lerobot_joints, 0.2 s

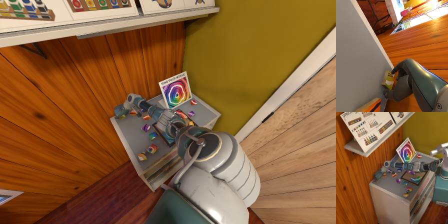R joints 42 27 -22 43 76 -53 -106, 707 -284 888, 49 -13 -86, 29 96 2, 33, tips 15 13 124, 15 80 125, 7 43 74, -10 40 66, -21 39 59. Torso joints 838. Base. Head -53 49. Camera 102 -66 1556, 39 -52 -76, -80 -60 0
{"j1.pos": 42.4, "j2.pos": 27.5, "j3.pos": -22.4, "j4.pos": 43.4, "j5.pos": 76.3, "j6.pos": -53.0, "j7.pos": -106.3, "grip.pos": 34, "thumb_x.pos": 15.2, "thumb_y.pos": 13.5, "thumb_z.pos": 124.4, "index_x.pos": 14.9, "index_y.pos": 79.9, "index_z.pos": 125.2, "middle_x.pos": 6.5, "middle_y.pos": 43.1, "middle_z.pos": 74.1, "ring_x.pos": -9.7, "ring_y.pos": 40.5, "ring_z.pos": 66.3, "little_x.pos": -20.9, "little_y.pos": 39.4, "little_z.pos": 59.4, "t1.pos": 837.5, "forward.pos": 0.0, "left.pos": 0.0, "turn_left.pos": 0.0, "pan.pos": -52.9, "tilt.pos": 49.0}

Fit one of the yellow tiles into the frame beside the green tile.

{"j1.pos": 42.3, "j2.pos": 27.4, "j3.pos": -22.3, "j4.pos": 43.4, "j5.pos": 76.4, "j6.pos": -52.9, "j7.pos": -106.4, "grip.pos": 34, "thumb_x.pos": 15.2, "thumb_y.pos": 15.2, "thumb_z.pos": 124.4, "index_x.pos": 14.9, "index_y.pos": 78.5, "index_z.pos": 125.2, "middle_x.pos": 6.6, "middle_y.pos": 43.1, "middle_z.pos": 74.2, "ring_x.pos": -9.7, "ring_y.pos": 40.5, "ring_z.pos": 66.3, "little_x.pos": -20.7, "little_y.pos": 39.4, "little_z.pos": 59.6, "t1.pos": 837.5, "forward.pos": -0.2, "left.pos": 0.0, "turn_left.pos": 0.0, "pan.pos": -52.9, "tilt.pos": 48.9}
